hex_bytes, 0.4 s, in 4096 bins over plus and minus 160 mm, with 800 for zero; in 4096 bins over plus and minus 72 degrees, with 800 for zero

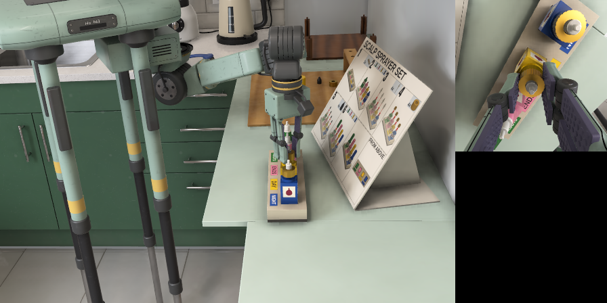R 96 567 1137, 0 100 0, -90 0 -44, 25. Base. Camera 1585, -3 44 90, 100 7 0

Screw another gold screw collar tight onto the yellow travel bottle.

7FF801806802801806B1E800800800
